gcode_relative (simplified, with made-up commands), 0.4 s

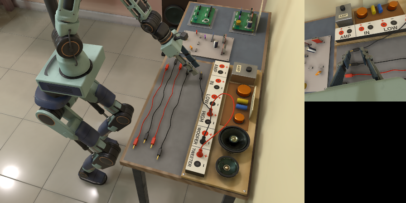R 546 100 907, 65 2 -76, 4 -100 1, 38. Base. Camera 630 -831 1801, -19 61 -77, 97 24 -5

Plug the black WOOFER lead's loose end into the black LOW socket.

G91 G1 X1.5 Y-0.7 Z1.9 A0.9 B1.2 C-1.4 S20.8
